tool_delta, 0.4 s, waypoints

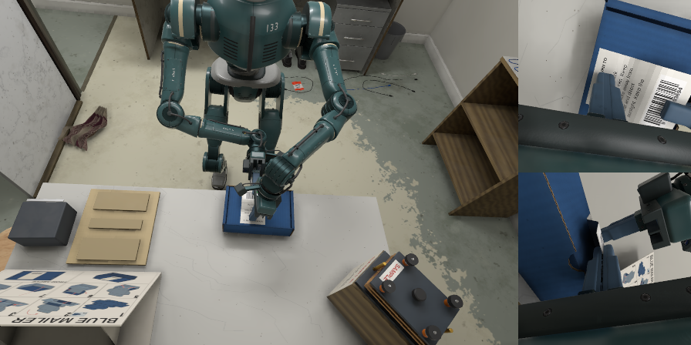R 70 803 421, -2 0 -100, 0 -100 0, 0. L 64 807 340, -24 95 -20, -2 20 98, 0. Base. Camera 1687, 9 85 52, 99 -10 0

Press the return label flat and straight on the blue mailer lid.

R500500497500500500515 L498501505500500500500 B500500500
